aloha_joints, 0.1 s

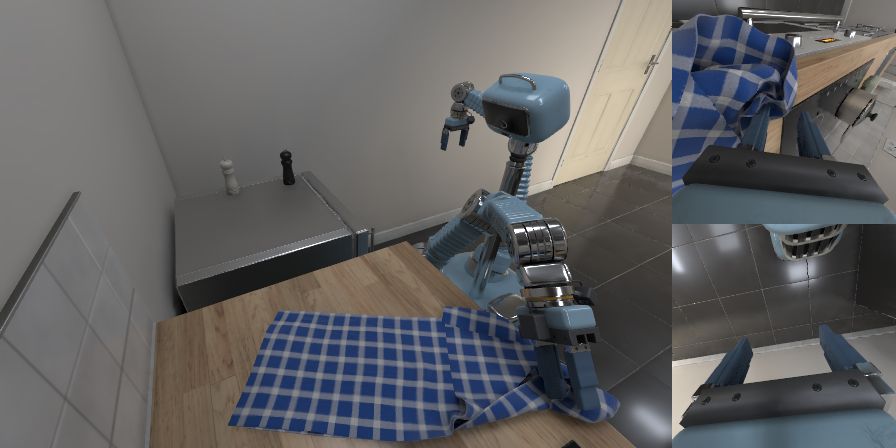R joints -12 12 16 64 -23 113 21, 424 -203 931, 0 0 -100, 0 100 0, 94. L joints 45 -38 -79 61 -43 63 -60, -498 418 946, -69 25 -68, -68 11 72, 40. Torso joints 239. Camera -575 806 1405, 77 -33 -55, -41 -91 -4
[0.791, -0.661, -1.385, 1.067, -0.747, 1.091, -1.052, 0.43, -0.204, 0.202, 0.287, 1.110, -0.397, 1.980, 0.359, 1.00, 0.239]

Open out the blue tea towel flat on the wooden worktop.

[0.700, -0.655, -1.413, 0.902, -0.737, 1.202, -1.087, 0.47, -0.204, 0.203, 0.287, 1.109, -0.398, 1.980, 0.359, 1.00, 0.239]
